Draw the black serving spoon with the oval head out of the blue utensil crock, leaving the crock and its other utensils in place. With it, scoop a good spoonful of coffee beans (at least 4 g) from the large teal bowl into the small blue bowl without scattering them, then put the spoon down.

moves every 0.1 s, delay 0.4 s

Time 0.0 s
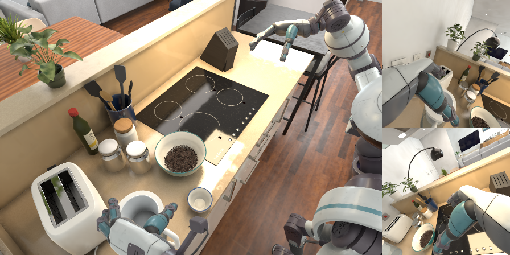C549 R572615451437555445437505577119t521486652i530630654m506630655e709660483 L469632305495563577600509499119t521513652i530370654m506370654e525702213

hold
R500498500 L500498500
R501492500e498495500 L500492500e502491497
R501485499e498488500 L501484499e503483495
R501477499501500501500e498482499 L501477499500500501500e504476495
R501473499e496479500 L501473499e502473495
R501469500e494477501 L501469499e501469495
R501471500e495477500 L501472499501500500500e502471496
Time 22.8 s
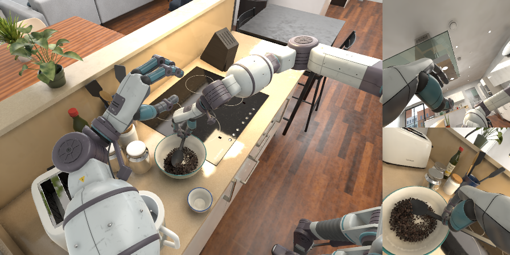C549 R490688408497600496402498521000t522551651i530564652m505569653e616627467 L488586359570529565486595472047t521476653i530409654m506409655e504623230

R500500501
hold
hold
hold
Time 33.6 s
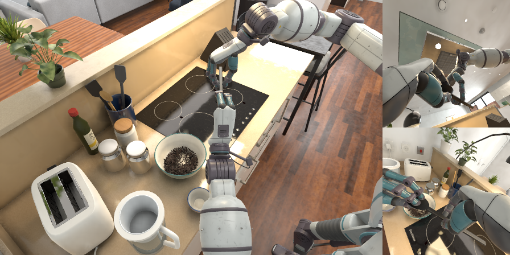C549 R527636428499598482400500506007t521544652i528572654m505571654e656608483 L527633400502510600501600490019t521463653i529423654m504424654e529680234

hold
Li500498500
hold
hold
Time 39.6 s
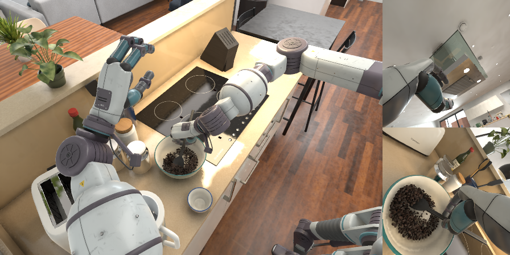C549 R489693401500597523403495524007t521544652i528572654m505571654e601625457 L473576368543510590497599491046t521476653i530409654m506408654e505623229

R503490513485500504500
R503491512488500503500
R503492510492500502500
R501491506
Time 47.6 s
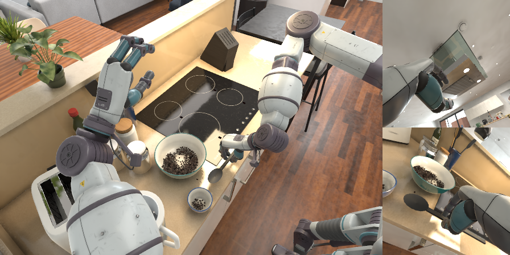C549 R538705387498600506422494563008t521543653i529571654m505571654e605604461 L474575368543510590496599490046t521476653i530409654m506408654e505623229

R501500499
hold
hold
hold
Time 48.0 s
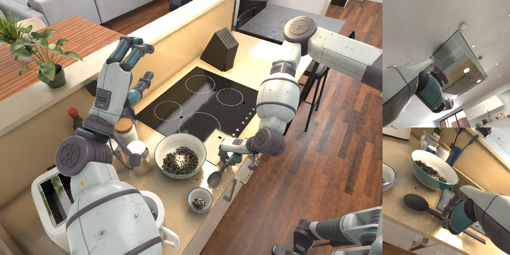C549 R537709387498600506423494563008t521543653i529571654m505571654e604607461 L473575368543510590497599491046t521476653i530409654m506408654e505623229

R500501500
R500503500
R500505500
R500505500
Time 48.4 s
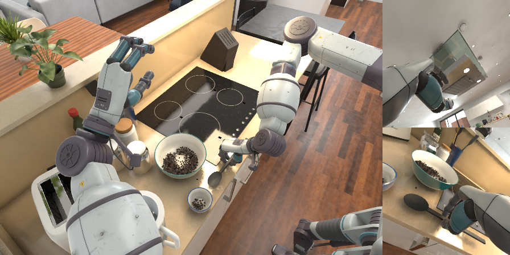C549 R537710387498600506423494563008t521543653i529571654m505571654e604608461 L473576368543510590497599491046t521476653i530409654m506408654e505623229

R500504500
R500504500
R500504500
R500503501
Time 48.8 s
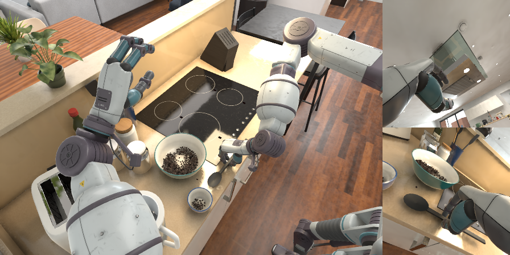C549 R537712387498600506423494563008t521543653i529571654m505571654e604609461 L473576368543510590497599491046t521476653i530409654m506408654e505623229

R500500500
hold
hold
hold
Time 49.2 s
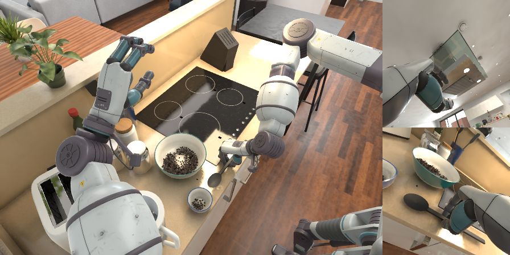C549 R538712387498600506423494563008t521543653i529571654m505571654e604609461 L473575368543510590497599491046t521476653i530409654m506408654e505623229

hold
hold
R500500501t503521492i500486494m501492496
Rt501506498i500496498m500498499
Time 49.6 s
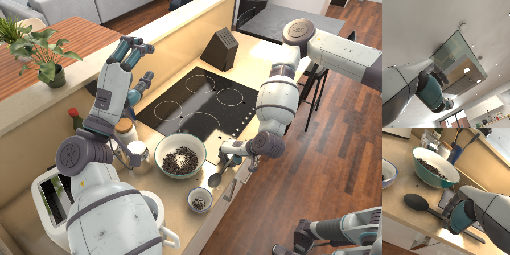C549 R537712387498600506423494563008t521543653i529571654m505571654e604609461 L473576368543510590497599491046t521476653i530409654m506408654e505623229

Rt500499500i500501500m500501500
hold
Rt500499500m500501500
Rt500499500i500501500m500501500
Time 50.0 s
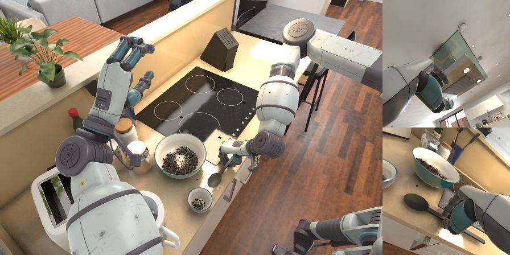C549 R537712387498600506423494563009t521542653i529572654m505571654e604609461 L473575368543510590497599491046t521476653i530409654m506408654e505623229

Rt500497500i500503500m500503500
Rt500493500i500508500m500508500
Rt500488500i500511500m501511500
Rt500484500i501512500m501512500
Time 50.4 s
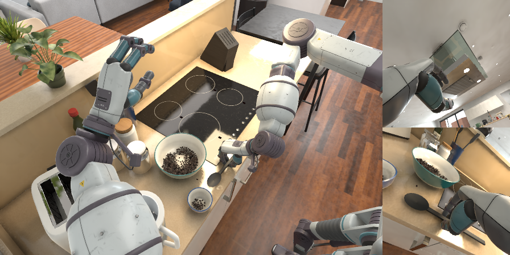C549 R537712387498600506423494563013t521540653i529574654m505573655e604609461 L473575368543510590497599491046t521476653i530409654m506408654e505623229

Rt501481500i501511500m501511500
Rt501483500i501508500m500508500
Rt501487500i500505500m500505500
hold
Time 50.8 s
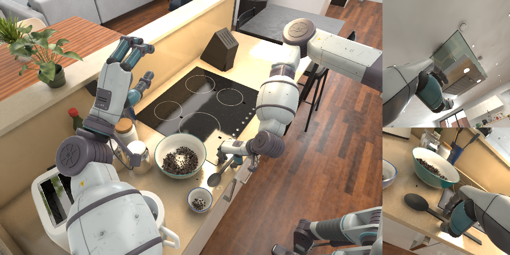C549 R538712387498600506423494563037t521528653i530586654m506586655e604609461 L473575368543510590497599491046t521476653i530409654m506408654e505623229

Rt500497500i500504501
Rt500501501i500505501
Rt500503501
Rt500505501i500506501
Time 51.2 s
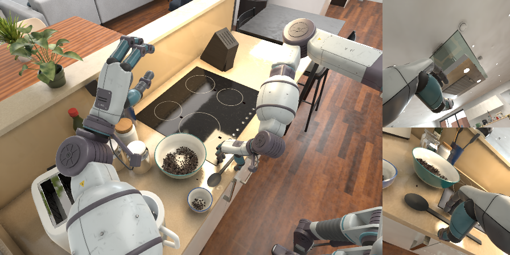C549 R538712387498600506423494563056t522514652i530589654m506592655e604609461 L473575368543510590497599491046t521476653i530409654m506408654e505623229

R499500501t500506500
R499497501t500507500
R498492501t499506500i500506500
R499486501t499504500
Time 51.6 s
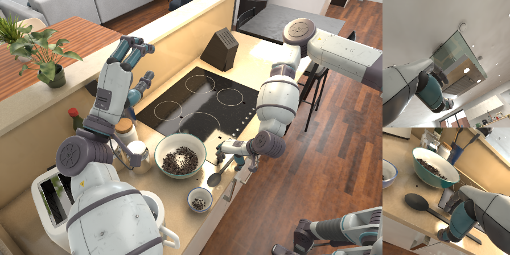C549 R538712387498600506422495563055t522516653i530591655m506592655e604609461 L473575368543510590497599491046t521476653i530409654m506408654e505623229

R500481500i500499500
R501473499t500501500i500497500
R500466499i500496500
R500457500
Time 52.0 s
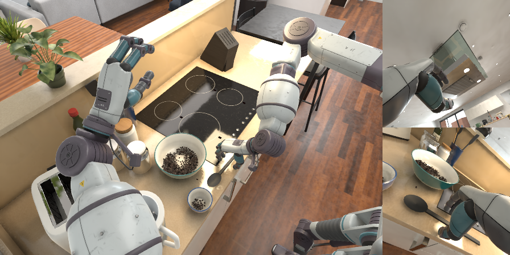C549 R537708387498600506423494563051t521523653i530596655m506592655e605607461 L473576368543510590497599491046t521476653i530409654m506408654e505623229

R500454500
R500459500
R501471500
R500485500
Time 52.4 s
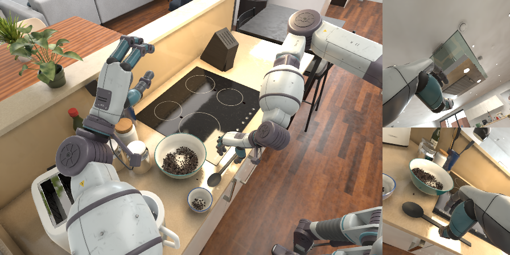C549 R538695387497600506423494563048t521523653i530592655m506592655e607598463 L473575368543510590497600491046t521476653i530409654m506408654e505623229

hold
hold
hold
hold
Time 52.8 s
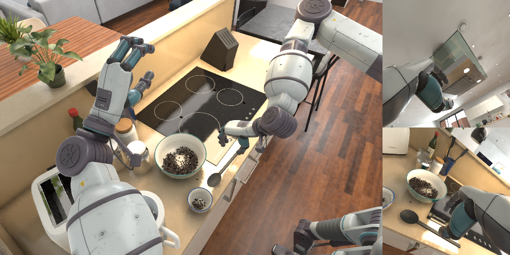C549 R538682387497600506423494563048t521523653i530592655m506592655e610590464 L473575368543510590497600491046t521476653i530409654m506408654e505623229

hold
hold
hold
hold
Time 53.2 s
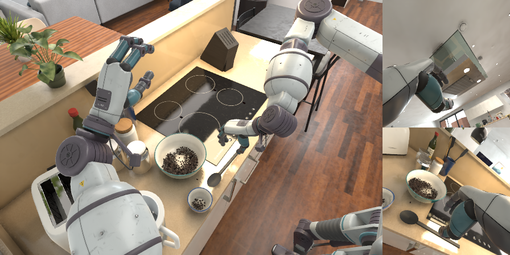C549 R538682387498600506423494563048t521523653i530592655m506592655e610590464 L473575368543510590497599491046t521476653i530409654m506408654e505623229

hold
hold
hold
hold
